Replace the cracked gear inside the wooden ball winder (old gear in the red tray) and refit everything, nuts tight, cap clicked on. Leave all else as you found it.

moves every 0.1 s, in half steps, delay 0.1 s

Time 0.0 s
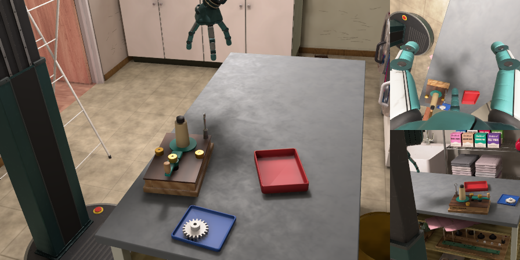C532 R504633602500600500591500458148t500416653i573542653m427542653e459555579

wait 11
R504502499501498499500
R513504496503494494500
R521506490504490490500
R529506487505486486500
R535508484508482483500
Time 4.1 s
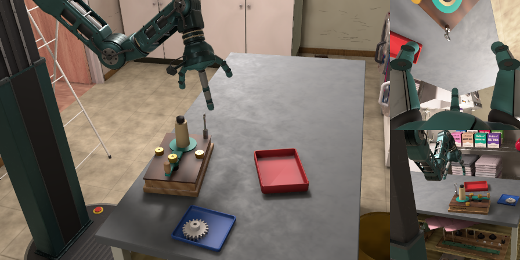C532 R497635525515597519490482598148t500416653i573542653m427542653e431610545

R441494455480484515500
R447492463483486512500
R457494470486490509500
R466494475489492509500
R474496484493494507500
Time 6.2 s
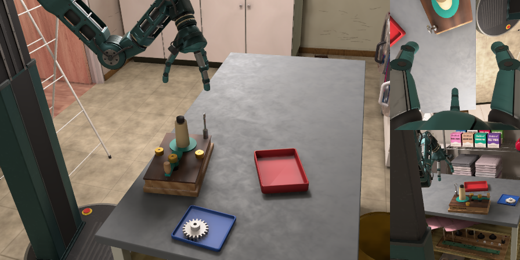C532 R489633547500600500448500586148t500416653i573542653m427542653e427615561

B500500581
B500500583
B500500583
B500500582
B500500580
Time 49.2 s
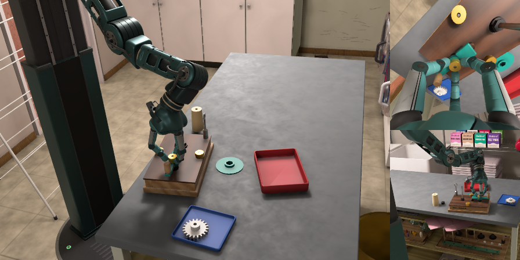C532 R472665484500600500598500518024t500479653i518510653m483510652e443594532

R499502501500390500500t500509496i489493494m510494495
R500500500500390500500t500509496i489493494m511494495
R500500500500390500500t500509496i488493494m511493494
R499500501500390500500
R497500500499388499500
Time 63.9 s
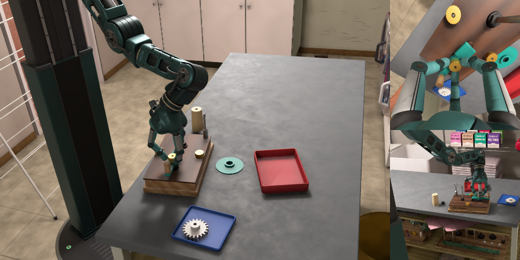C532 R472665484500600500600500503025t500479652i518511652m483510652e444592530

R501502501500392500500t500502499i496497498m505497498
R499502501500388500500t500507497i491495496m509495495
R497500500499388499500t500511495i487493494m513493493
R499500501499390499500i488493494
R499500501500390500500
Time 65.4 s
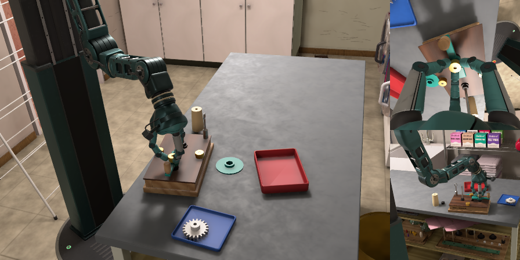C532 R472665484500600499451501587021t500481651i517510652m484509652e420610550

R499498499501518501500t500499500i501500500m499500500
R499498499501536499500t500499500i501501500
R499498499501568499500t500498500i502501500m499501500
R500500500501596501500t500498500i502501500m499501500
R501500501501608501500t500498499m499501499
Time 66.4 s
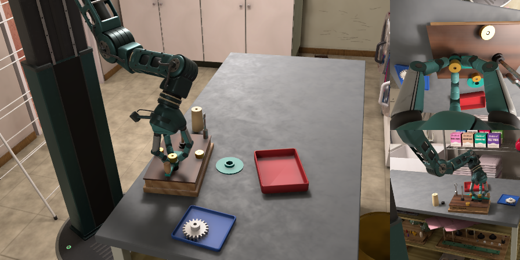C532 R472665484501600500576499565029t500477652i520511652m480512652e435603541

R500500500501610501500
R499500499501602501500
R499498499499566501500m499500500
Ri501500501
hold
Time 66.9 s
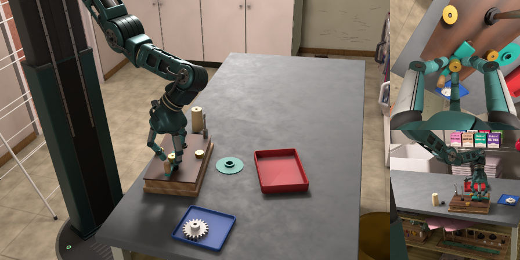C532 R472665484500600499600500491032t500475653i521512652m479512652e444591528

R501500501501500499500
hold
hold
hold
hold
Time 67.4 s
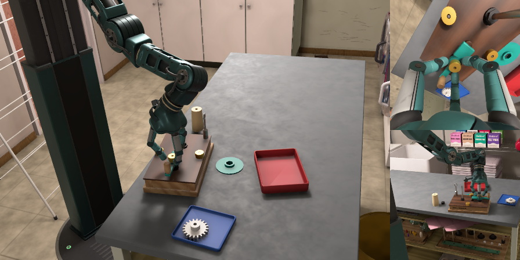C532 R472665484500600500600500491033t500475653i522513653m478512652e445590528

R500500500500498500500t500506500i495497500m503498501
R500500500500494500500
R500500500500484500500t500506499i495497499m504498500
R500500500500468500500t500501499i498499499
R500500500500436500500t500505498i494497497m506497497
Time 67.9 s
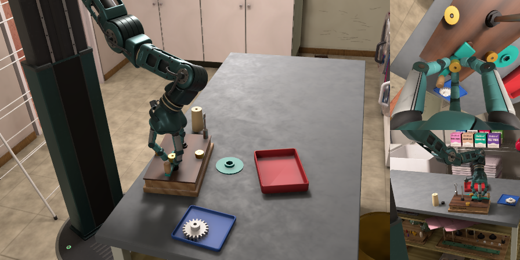C532 R472665484500600500600500499025t500480653i518510653m482511653e444591529

R500502500500406500500t500509496i489494494m510494495
R500502500500392500500t500512495i486492492m512493493
R500500500499388499500i486492493
R500500500499388499500m511494495
R499500501500388500500
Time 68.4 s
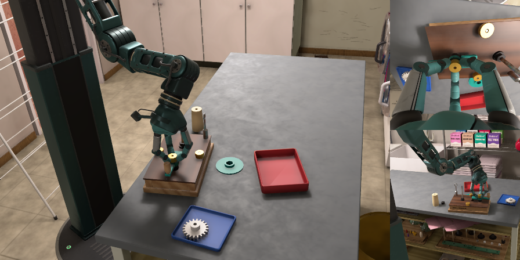C532 R472665484500600501564499577021t500481652i517510652m484509651e436602540

R499500501500390500500
R499502501499390499500
R500500500499392499500
R499500499499398499500
R499500499499432499500
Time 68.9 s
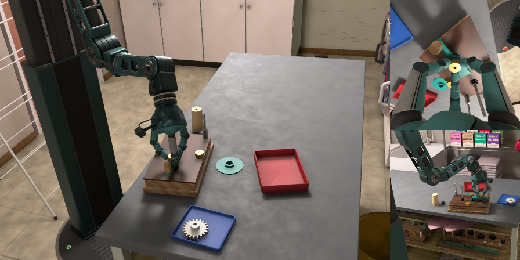C532 R472665484500600500471500596021t500481652i517510652m484509651e423610549

hold
Rt500508496i489493495m509495495
R500500500500500500500t500507497i491494496m507496496
Rt500505498i493495497m506497497
R499500499t500502499i497498499m502499499
R499500499501504501500t500499500i500500499m500500501
R499500499501516501500i501501500m499500500
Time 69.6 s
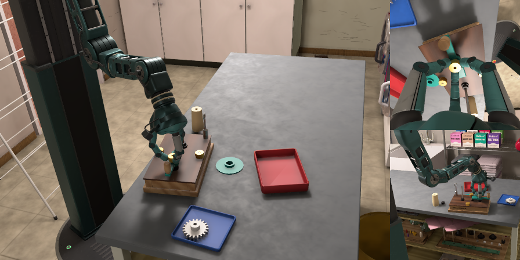C532 R472665484501600500451501587022t500481652i517510652m483510652e420610550

R500500500500532500500t500499500i502501500m499501500
R500500500500562500500t500498500i502501500m499501499
R500500500500592500500t500497500i503502500m498501500
R500498500499608501500i502501500m498501500
R503498500499610501500
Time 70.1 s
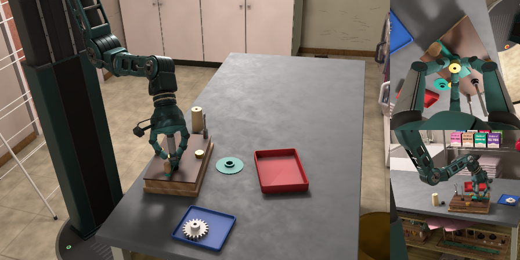C532 R472665484500600501493499600028t500478652i520511652m481511652e424609548

R504500499500610500500t500499500
R503500500500610500500t500499500m499501500
R501500499500610500500t500499500i501501500
R501498499500610500500
R499498499501612501500
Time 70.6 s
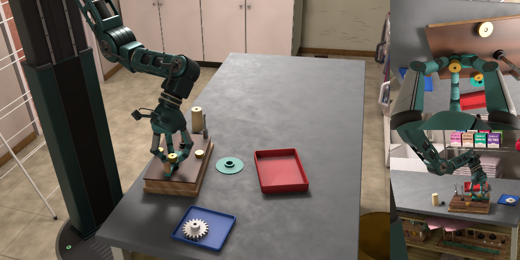C532 R472665484501600500581500559032t500476652i521512652m479512652e437601539

R499498499501606501500
R499498499501570501500
R500500500500528500500
R499500501
hold
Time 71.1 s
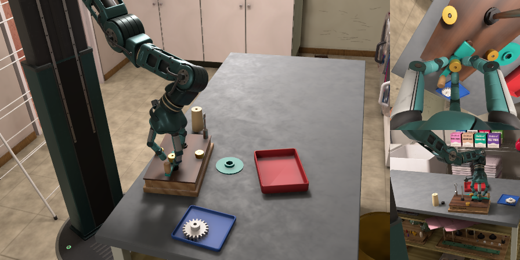C532 R472665484500600500600500491033t500475652i522512652m479512652e445590528

hold
Rt500502500i498499500m501499500
R501502499500496500500t500505500i496498500m504498500
R501502499500484500500
R500500500500466500500t500505500i496498500m504498500
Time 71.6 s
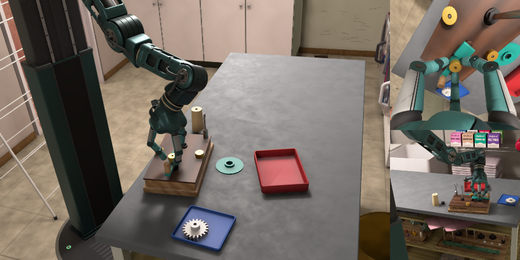C532 R472665484500600500600500492029t500478652i520512652m480512652e445591528

R500500500500434500500t500501500i498499500m501499500
R501502501500406500500t500504498i495497498m504498498
R500502503500392500500t500508496i490494495m509495495
R499502501500390500500t500511495i487492493m512493494
R497500500500390500500
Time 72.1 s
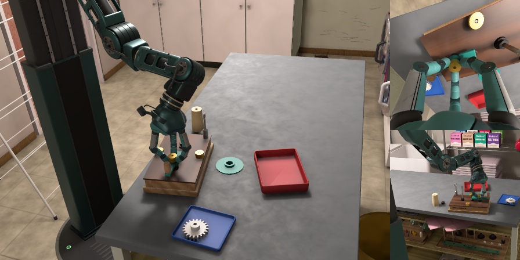C532 R472665484500600500584500554022t500480652i517510652m484509651e439599537

R499500501500388500500m510494495
R499500501499388499500
R497500500499390499500
R497500500500392500500
R499500499500398500500
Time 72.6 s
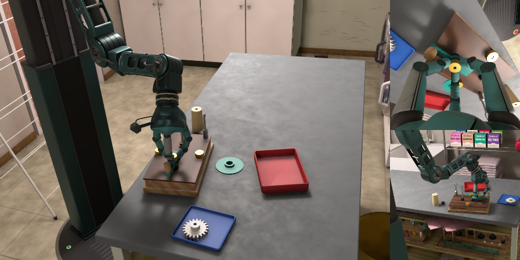C532 R472665484500600500499500600021t500481652i517510652m485509651e425609548

R499496499500432497500
R499490499
hold
R499492499500500500500
R499492499
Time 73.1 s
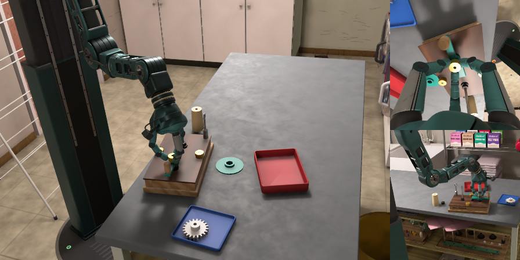C532 R472665484500600500451500587021t500481652i517510652m484509651e420610550

hold
Rt500508496i491494495m508495495
R499496499500502500500t500503499i496498499m503498499
R499500499500504500500t500499500i501500500m499500500
R499500499500516500500i501501500
R500500500500532500500t500498500i502501500m499500500
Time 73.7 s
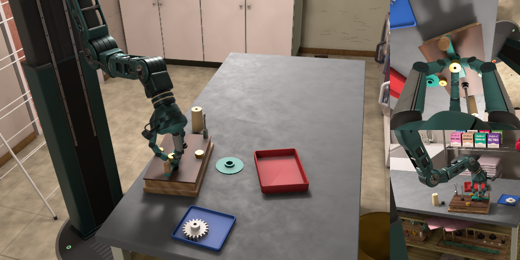C532 R472665484500600500452500588023t500481652i517510652m483510652e420610550

R501502501501562501500t500497500i502501500m499501499
R501502501503592500500t500497500i502501500m498501499
R501502501500608500500
R501500501500610500500
R500500500500610500500t500499500i501501500m499501501
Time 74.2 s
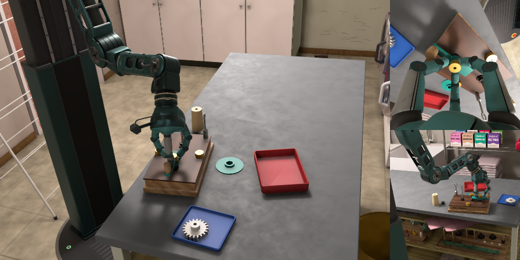C532 R472665484500600500513499599029t500477652i520511652m480511651e426608547

R501500499500612500500t500499500
R501500499500612503500i501501500m499501501
R501498499501610501500
R501498499500610500500
R499500499500606500500
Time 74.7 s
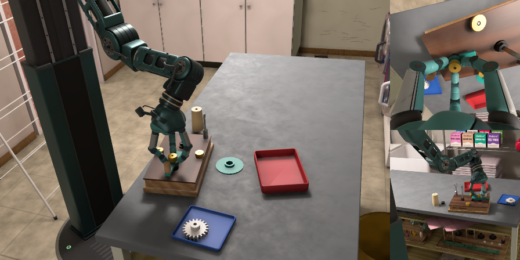C532 R472665484500600500591500541032t500476652i521512652m479512652e440598536

R497498500501570501500
R497498500501528501500
hold
hold
Rt500502500i499499500m502499500
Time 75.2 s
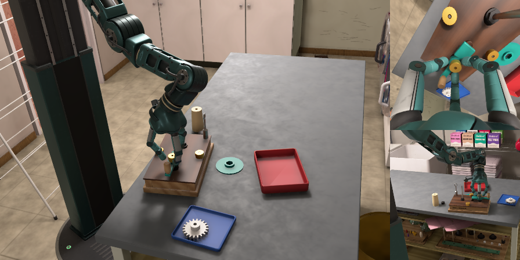C532 R472665484500600500600500491032t500475652i521512652m479512652e445590528

R501500499500494500500t500505500i496498500m504498500
R501500499500482500500
R500500500500466500500t500505500i496498500m504497500
R500502500499436499500t500501500i499500500m501499500
R501504501499406499500t500504498i495497497m505497497
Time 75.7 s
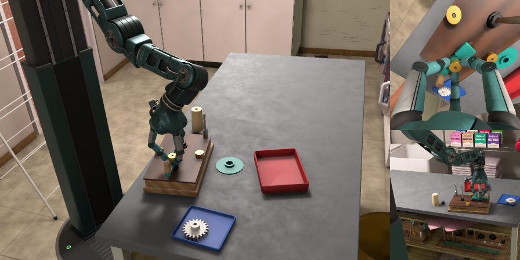C532 R472665484500600500600500504024t500480653i518510652m482510653e444592530

R500502503500392500500t500507496i490494495m509495495
R499500501500390500500t500511495i487492493m512493493
R497500500500388500500
R499500501500388500500
R499500501499390499500t500509496m511494495
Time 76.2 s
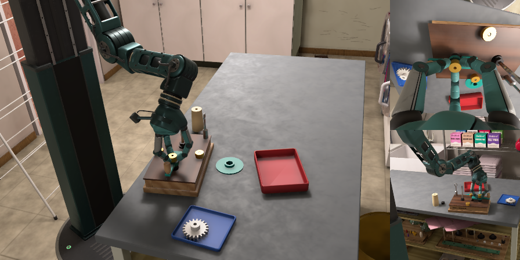C532 R472665484500600501556499583021t500481652i517510652m485509651e433604542

R497500500499390499500
R497500500499390499500
R499500499500398500500
R497496497500434497500
R499490499500474497500
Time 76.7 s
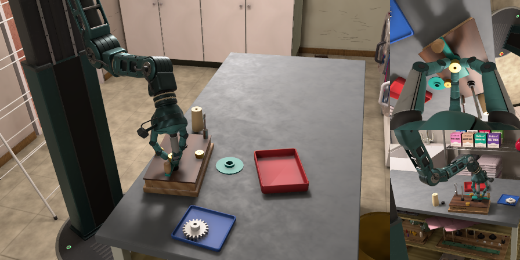C532 R472665484499600500462500593021t500481652i517510651m485509651e421610549

R499492499
hold
hold
R499484499
R501466501
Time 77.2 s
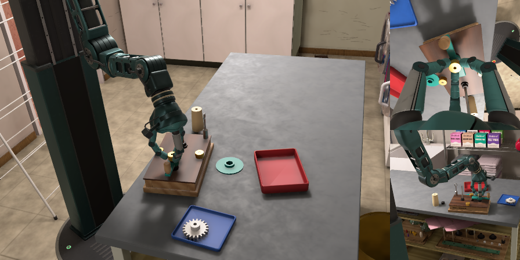C532 R472664484500600499451501587021t500481652i517510651m485509652e420610550

R510444518503498500500
R522434541503496500500t500506497i492495496m506497497
R538438567500496500500t500507497m506496497
R551454588500496500500t500508496i490494495m508495496
R556468598501496501500t500510496i489493495m509494495
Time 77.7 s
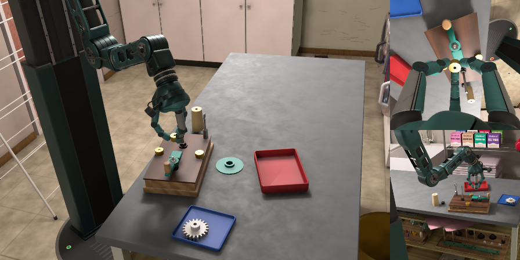C532 R476650492500600499450501586021t500481652i517510652m485509651e422611552

R556476601501494501500i488493494
R556480601m510494495
R557488599501496499500t500508496i490494495m508495496
R553514592501494499500t500507497i492495496m506496497
R546548583500494500500m506496497
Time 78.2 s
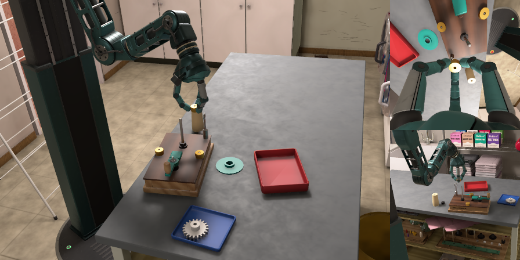C532 R491644518500600499446501584021t500481652i517510652m485509651e426611559

R535580562501494501500i492495496m506496497
R525600543i492494496
R515608525501496499500t500508496i490494495m508495496
R507606513500494497500t500510496i489493494m509494495
R503594506i488492494m510494495
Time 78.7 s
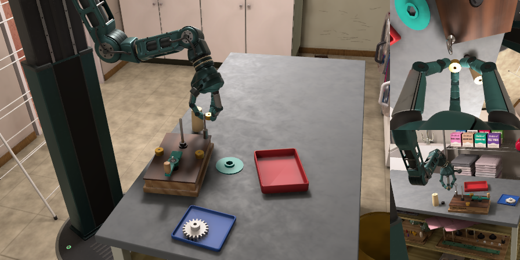C532 R500665534499600500442500582021t500481652i517510652m485509651e426611564

R500580503500496500500i488492494
R500558500i488492494
R500542500
R500522500t500508496i491494495m507495496
Rt500507497i493495496m505496497
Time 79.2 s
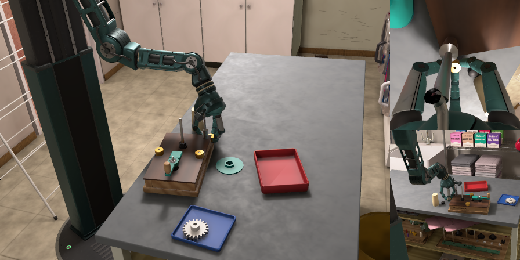C532 R500684535499600499440500580021t500481652i517510651m485509651e427611564

Rt500508497i491494496m507496497
Rt500507497i492494496m505496497
Rt500505498i494496497m504497498
Rt500502499i498499499m501499499
Rt500499500i501500500m499500500
Rt500499500
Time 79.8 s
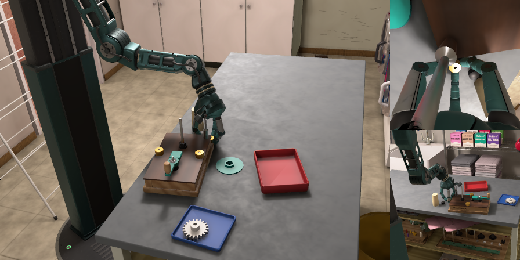C532 R500685535500600499440500580022t500481652i518510652m484509651e427611564

R500500497t500498500i501501500m499501500
Rt500497500i502501500m498501500
Rt500493500i505503500m494503500
Rt500489500i509505500m492505500
Rt500489501m492504501
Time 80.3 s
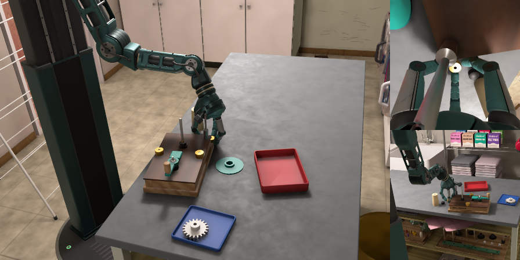C532 R500685534500600499440500580032t500475652i521512652m480511652e427611564

Rt500495501
Rt500500501i501501501m496502501
R500500500t500501500
R500498500t500501500m497502501
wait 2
Rm501500500
hold
R500496500t500498500i502501500m498501500
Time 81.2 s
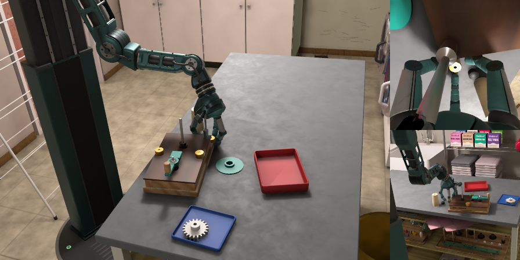C532 R500684534500600499440500580046t500469653i527516653m473516653e427611564

R500482500t500495500i505503500m495503500
R500462500500502500500t500495500
R500440497500516500500
R497424494500528500500
R497418489500536500500
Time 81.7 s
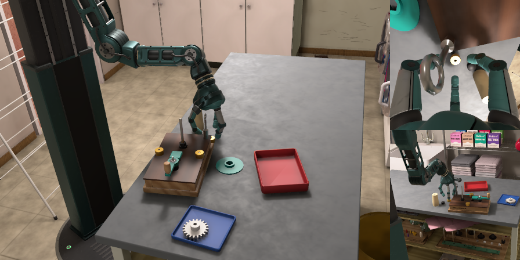C532 R500675534500600499446501584057t500464653i532518653m468518653e426611565

R495418482500538500500
R491420469500538500500
R486428456501536501500
R480442442501536501500
R479456433500538500500
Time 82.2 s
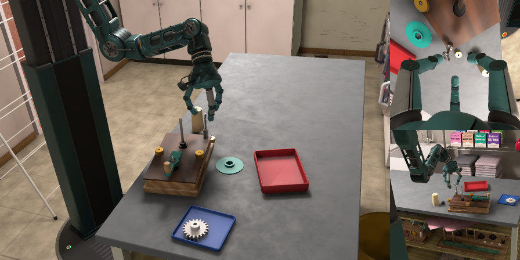C532 R497654526500600500477500597057t500464653i532519653m468519653e430610563

R476470424500538500500
R474482420500536503500
R473490419500536503500
R473492419500538500500
R471492417499538499500
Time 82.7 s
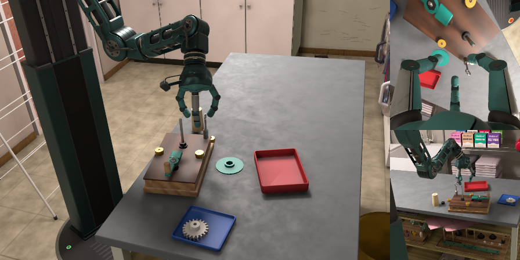C532 R491648506500600500511500599057t500464653i532519653m468519653e436606554

R469494420499536501500
R459504427499536501500
R449514440500536500500
R444526463500534500500
R443532487500532500500
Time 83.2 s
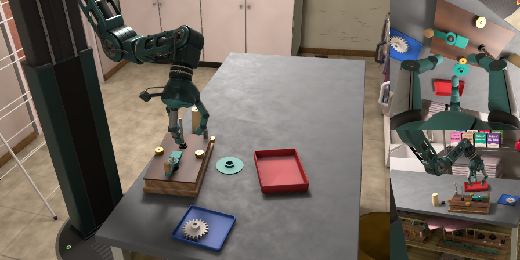C532 R480649487500600500543499590057t500464653i532519653m468519653e437603544

R453532505499526501500
R468524511499518501500
R483514509500510500500
hold
hold
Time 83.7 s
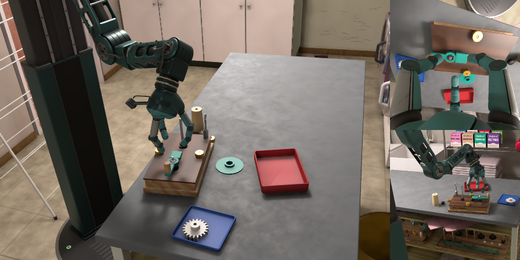C532 R471655488500600500559500581057t500464653i532519653m468519653e432605545

hold
R500514500500498500500
R500528500500496500500
R499540501
R500542500
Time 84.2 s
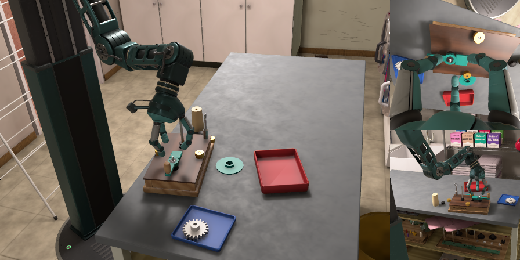C532 R471659488500600500557500582057t500464653i532519653m468519653e432606545

R500540500
R500532500
R500522500
R500516500
hold
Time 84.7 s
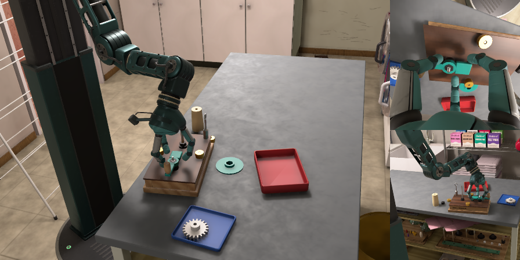C532 R471668488500600500557500582057t500464653i532519653m468519653e431606545

hold
hold
R500500500t500506500i494497500m506497500
Rt500512500i490494500m510494500
Rt500513500i489494500m511494500
Rt500503499i496498499m504498499
